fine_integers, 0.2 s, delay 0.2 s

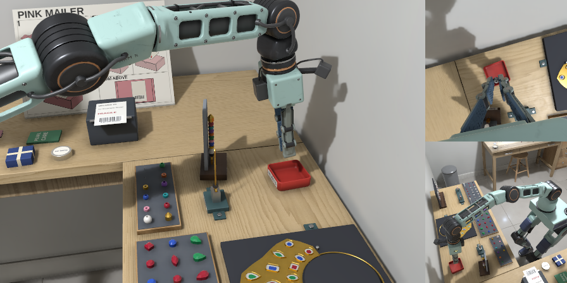R 762 90 92, 16 2 -99, -11 -99 -4, 15. Base. Camera 404 -637 594, 22 82 -52, 96 -27 -2
76150,9016,9232,-30984,1685,-2545,1459,0,0,0

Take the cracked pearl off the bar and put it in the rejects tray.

76921,9104,6785,-30847,1682,-3306,806,-18,25,0
